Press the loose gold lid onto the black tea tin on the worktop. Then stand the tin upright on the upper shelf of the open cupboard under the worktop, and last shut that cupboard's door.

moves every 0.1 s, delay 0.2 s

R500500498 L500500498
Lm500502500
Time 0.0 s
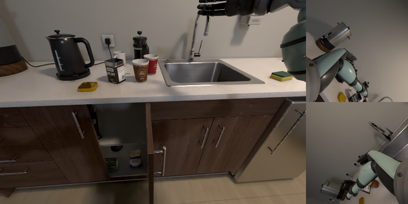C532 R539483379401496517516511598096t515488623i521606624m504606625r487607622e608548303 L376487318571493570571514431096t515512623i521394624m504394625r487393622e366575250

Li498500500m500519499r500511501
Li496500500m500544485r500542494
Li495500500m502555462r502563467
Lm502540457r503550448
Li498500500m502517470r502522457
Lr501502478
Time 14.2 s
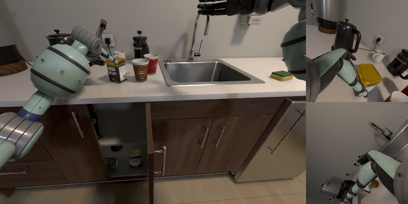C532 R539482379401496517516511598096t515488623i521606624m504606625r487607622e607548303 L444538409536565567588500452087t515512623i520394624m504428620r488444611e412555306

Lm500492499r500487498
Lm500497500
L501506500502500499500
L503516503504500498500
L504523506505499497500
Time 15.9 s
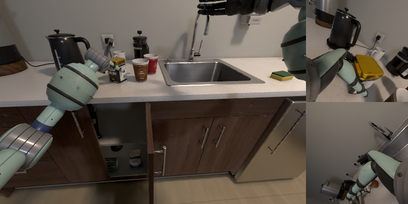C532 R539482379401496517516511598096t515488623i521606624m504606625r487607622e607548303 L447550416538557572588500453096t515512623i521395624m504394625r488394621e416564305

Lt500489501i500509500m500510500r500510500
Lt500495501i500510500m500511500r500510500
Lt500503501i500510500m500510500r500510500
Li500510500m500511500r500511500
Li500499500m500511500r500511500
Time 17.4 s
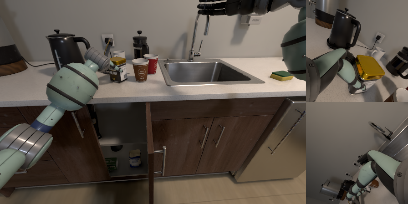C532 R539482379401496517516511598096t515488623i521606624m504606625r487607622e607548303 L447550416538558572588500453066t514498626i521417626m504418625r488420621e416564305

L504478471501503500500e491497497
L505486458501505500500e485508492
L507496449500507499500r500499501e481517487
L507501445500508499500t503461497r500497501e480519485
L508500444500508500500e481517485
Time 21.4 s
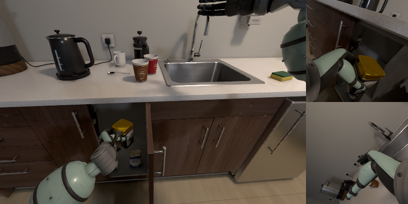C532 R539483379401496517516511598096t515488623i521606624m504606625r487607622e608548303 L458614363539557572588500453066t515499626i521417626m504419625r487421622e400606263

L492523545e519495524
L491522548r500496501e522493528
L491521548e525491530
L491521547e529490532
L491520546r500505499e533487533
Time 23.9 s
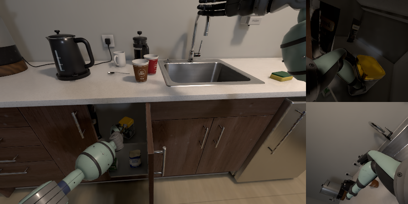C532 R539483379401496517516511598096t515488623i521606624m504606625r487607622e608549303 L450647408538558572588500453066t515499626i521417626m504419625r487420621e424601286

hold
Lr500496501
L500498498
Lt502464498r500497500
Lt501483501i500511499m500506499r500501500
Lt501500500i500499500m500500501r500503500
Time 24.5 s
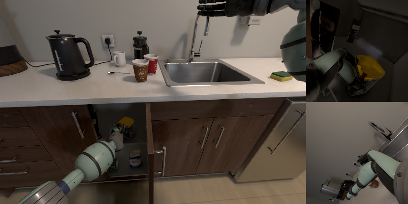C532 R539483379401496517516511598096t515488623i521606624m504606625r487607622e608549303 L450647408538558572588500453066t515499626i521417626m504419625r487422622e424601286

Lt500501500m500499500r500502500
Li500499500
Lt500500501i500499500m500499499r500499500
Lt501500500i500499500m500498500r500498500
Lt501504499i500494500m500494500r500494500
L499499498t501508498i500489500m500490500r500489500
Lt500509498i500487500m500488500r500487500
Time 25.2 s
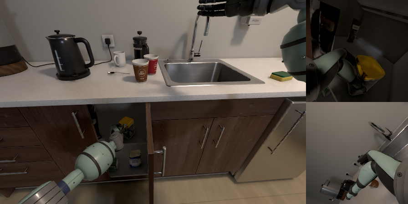C532 R539483379401496517516511598096t515488623i521606624m504606625r487607622e608549303 L450647408538558572588500453074t515503626i521413626m504415625r487421622e424601286

Lm500489500r500488500
Lr500489500
Li500499500m500496500r500491500
L498497494500497500500t500501500i500496499m500495500r500491500
L495496487500493500500i500494499m500493500r501492500
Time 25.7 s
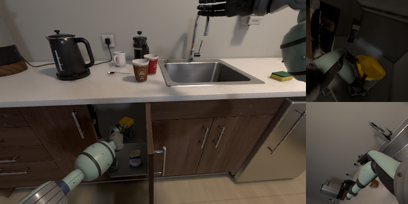C532 R539483379401496517516511598096t515488623i521606624m504606625r487607622e608549303 L450647408538558572588500453096t515511623i521400626m504401625r487403622e424601286

L492494478500488500500
L490492471500484500500
L492484468501485501500
L497473468501491502500e492507489
L502462469501498503500e485503490
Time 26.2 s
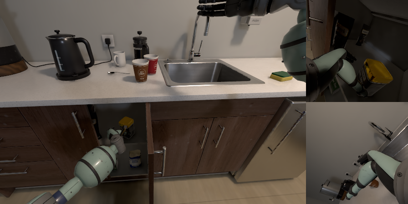C532 R539483379401496517516511598096t515488623i521606624m504606625r487607622e608549303 L446644399524558578596500471096t515512623i521396625m503394625r488393622e423605280

L507456469501502504500e484501491
L509452469501503504500e485499493
L510452469501504504500e487497496
L509451469501504504500e489496499
L509451469501504505500e491495501
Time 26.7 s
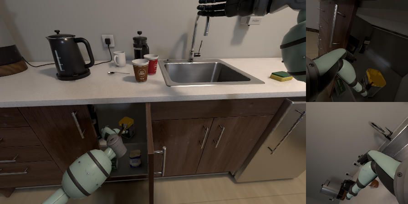C532 R539483379401496517516511598096t515488623i521606624m504606625r487607622e608549303 L449621381519558579596507472096t515512623i521396625m503394625r488393622e412608271

L510451468501504505500e493494504
L510451469501504504500e495493507
L510451469500504504500e498492510
L510451469500503504500e500491513
L510452469501503505500e503489515
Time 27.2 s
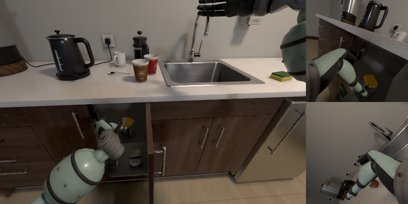C532 R539483379401496517516511598096t515488623i521606624m504606625r487607622e608549303 L453598366520558579593513466096t515512623i521396625m503394625r488393622e407606271

R500499498 L512453469501504505500e505489518
L516455472501504504500e511488522
L522461476501504504500e524494521
L528466481501504505500e540503516
L533472484501504505500e555511509
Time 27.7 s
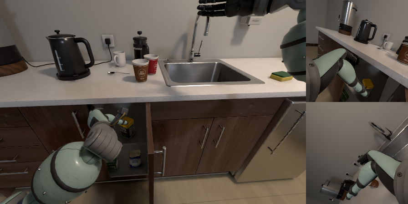C532 R539483379401496517516511598096t515488623i521606624m504606625r487607622e608549303 L460574350521558578590521461096t515512623i521396625m504394625r488393622e409601279

L540477488501504504500e562512505
L546483492500503504500e560506504
L551488496501503504500e551499504
L555491498501504504500
L555495499501504504500
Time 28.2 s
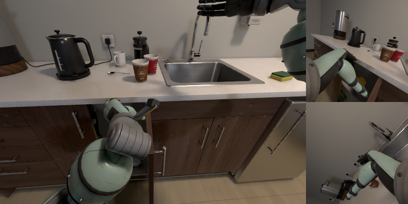C532 R539483379401496517516511598096t515488623i521606624m504606625r487607622e608549303 L483562344521560577584529455096t515512623i521396625m504394625r488393622e443603285

L554498499501504504500e532489505
L549504498501504504500e522490505
L545510497501504504500e514490506
L538521497501504504500e504494505
L532531496501504504500e495497504
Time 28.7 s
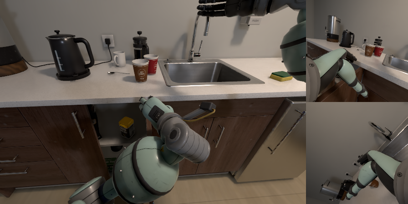C532 R539483379401496517516511598096t515488623i521606624m504606625r487607622e608549303 L508562344522560577579535450096t515512623i521396625m504394625r488393622e458598288

L525542495501504503500e487498504
L521548494500504503500e485497506
L513538495500503503500e488498505
L505517497e493500502
hold
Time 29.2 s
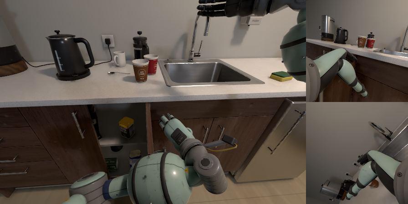C532 R539483379401496517516511598096t515488623i521606624m504606625r487607622e608549303 L523584342522560577573542446096t515512623i521396625m504394625r488393622e456595291

L500499498
hold
L494499499
L485499499
L480499498
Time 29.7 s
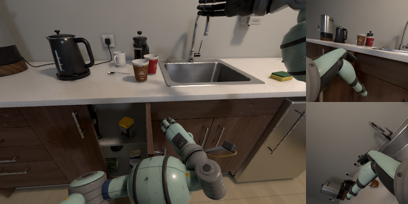C532 R539483379401496517516511598096t515488623i521606624m504606625r487607622e608549303 L523585342522561576573542445096t515512623i521396625m504394625r488393622e455595291

L481499497500499499500
L482499497500497498500e487509493
L481499498500496497500e490513489
L476500499500494496500r499499499e489515487
L471500501500492495500e487515487
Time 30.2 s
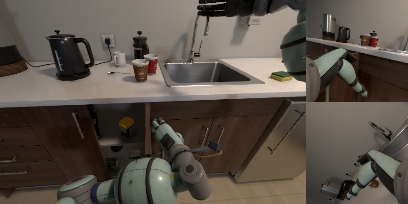C532 R539483379401496517516511598096t515488623i521606624m504606625r487607622e608549303 L514585341522561577575540447096t515512623i521396625m504394625r488394622e448598290

L468500504500492494500r499499499e488516484
L468501507500492494500e491519479
L470501509500491494500r499498500e498519477
L472501510500491494500e503517477
L474501512500492494500e503512484
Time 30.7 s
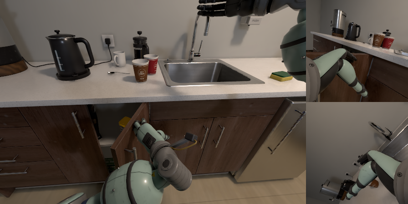C532 R539483379401496517516511598096t515488623i521606624m504606625r487607622e608549303 L498585344518559579585531457096t515512623i521396625m504394625r488393621e443607281

L475501515501492494500
L477501517501491494500r500501500
L479501517500491494500
L482501517500492494500
L483501518501492494500
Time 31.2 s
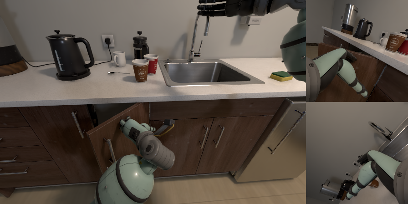C532 R539483379401496517516511598096t515488623i521606624m504606625r487607622e608549303 L484586353512557581594521472096t515512623i521396625m504394625r487393622e443612274

L485500519501492494500
L486499519501493494500e503492510
L488499519501494495500e502492511
L489500518501494495500e500490513
L491500515500495496500e500490513
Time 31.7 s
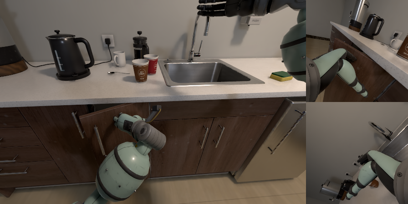C532 R539483379401496517516511598096t515488623i521606624m504606625r487607622e608549303 L475586364506555583599510486096t515512623i521397625m504394625r487393622e444610278

L492498513500495497500e501491511
L494499512500496497500e502492509
L494499511501497497500e499491510
L495499508501497498500e498492509
L495499506501498498500
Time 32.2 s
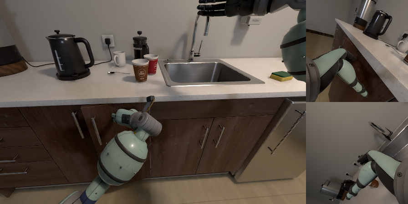C532 R539483379401496517516511598096t515488623i521606624m504606625r487607622e608549303 L470587372503555584600503495096t515512623i521396625m504394625r487393622e444606282

L497497498
L500494487500499500500
L502491476
L503489468500500500500
L502488466e498504495
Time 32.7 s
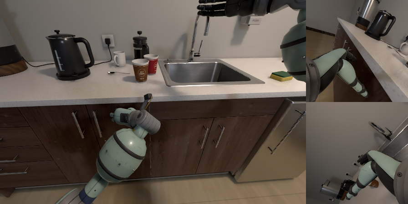C532 R539483379401496517516511598096t515488623i521606624m504606625r487607622e608549303 L469585369502554584600501497096t515512623i521396625m504394625r487393622e444606282

L502488467e502505494
L502491477e507505493
L502496489e507503496
hold
L500499499
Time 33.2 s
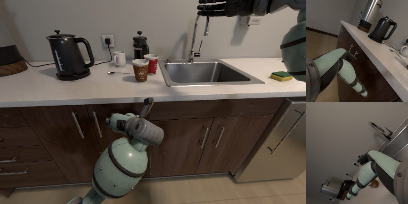C532 R539483379401496517516511598096t515488623i521606624m504606625r487607622e608549303 L470581356502554584600501497096t515512623i521396625m504394625r487393622e445609279

hold
hold
hold
hold
hold
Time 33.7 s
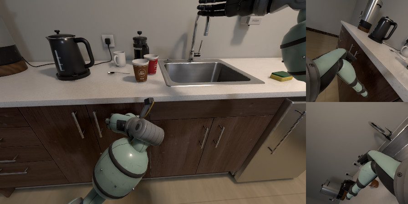C532 R539483379401496517516511598096t515488623i521606624m504606625r487607622e608549303 L470580356502554584600501497096t515512623i521396625m504394625r487393622e445609279

hold
hold
hold
hold
hold
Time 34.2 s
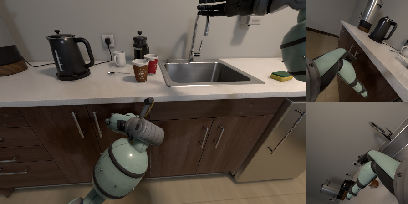C532 R539483379401496517516511598096t515488623i521606624m504606625r487607622e608549303 L470580356502554584600501497096t515512623i521396625m504394625r487393622e445609279

done
